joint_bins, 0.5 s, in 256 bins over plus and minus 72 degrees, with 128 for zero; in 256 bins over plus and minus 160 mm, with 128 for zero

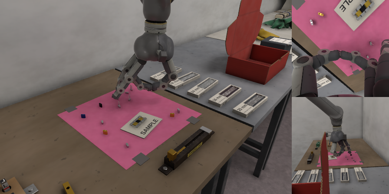R joints 1 38 7 93 -18 55 -52, 664 56 51, 4 4 -100, 72 69 6, 0, tips 0 -13 157, 30 108 170, 0 9 160, -30 96 176. Torso joints 687. Base. Camera 316 577 379, 50 -71 -49, -82 -58 0

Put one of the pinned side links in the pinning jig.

108 106 116 166 141 106 192 0 128 128 128 128 128 128 128 128 128 128 128 128 128 128 128 128
